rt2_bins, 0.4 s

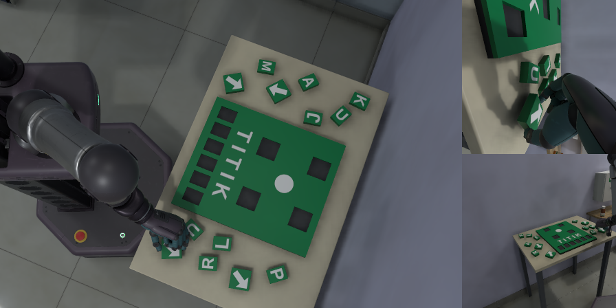R 326 -266 29, 1 -66 -76, 100 2 0, 31, tips 15 14 124, 15 76 125, 6 43 71, -10 41 63, -21 39 57. Base. Camera 479 -350 1395, 0 23 -97, 100 -2 0

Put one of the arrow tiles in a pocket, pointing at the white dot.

0 155 145 148 128 128 173 213 128 129 128 128 127 128 128 128 126 128 128 126 128 128 126 128 128 128
